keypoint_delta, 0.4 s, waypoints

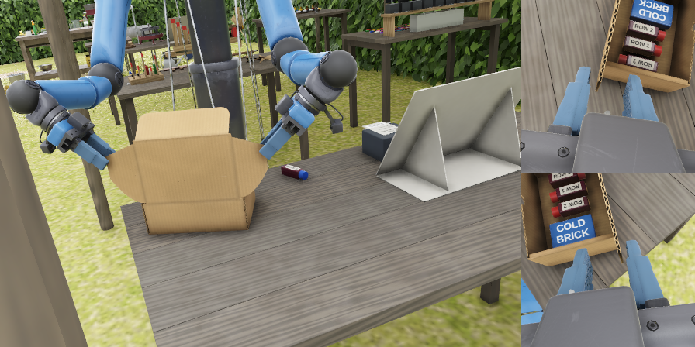R -391 341 983, 71 69 -14, -18 -1 -98, 36. L -21 341 947, -72 69 0, 1 2 100, 36. Base. Camera 536, -4 39 92, 99 11 0

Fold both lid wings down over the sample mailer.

R528529485493500474508501544 L471528491501500473500501544 B500500500
